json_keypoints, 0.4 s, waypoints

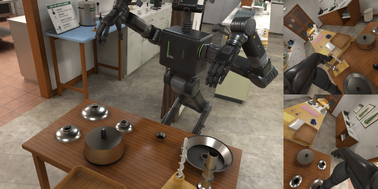R 560 -47 526, 0 -1 -100, 100 0 0, 96, tips 15 -12 123, 21 106 124, 4 106 125, -13 107 122, -28 104 102. L 428 432 459, 0 -1 -100, -100 0 0, 96, tips 15 12 123, 21 -106 124, 4 -106 125, -13 -107 122, -28 -104 102. Base. Camera 1257 768 856, -65 -57 -50, -68 73 5
{"right": {"points": [560.1, -45.9, 646.4, 501.6, -46.9, 526.7, 617.6, -46.8, 526.1], "thumb": [14.9, -12.0, 123.1], "index": [21.1, 105.6, 124.2], "middle": [3.9, 106.3, 125.3], "ring": [-12.5, 106.7, 121.6], "little": [-28.1, 104.3, 102.2]}, "left": {"points": [428.7, 433.0, 579.5, 370.3, 431.8, 459.7, 486.3, 431.8, 459.3], "thumb": [15.0, 12.0, 123.1], "index": [21.1, -105.7, 124.2], "middle": [4.0, -106.2, 125.3], "ring": [-12.5, -106.9, 121.5], "little": [-28.1, -104.4, 102.2]}, "base": [0.0, 0.0, 0.000]}

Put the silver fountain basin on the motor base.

{"right": {"points": [560.0, -54.4, 646.2, 501.4, -54.4, 526.5, 617.4, -54.3, 525.9]}, "left": {"points": [428.6, 424.9, 582.2, 370.2, 424.5, 462.4, 486.2, 424.6, 462.0]}, "base": [0.0, -0.7, 0.000]}
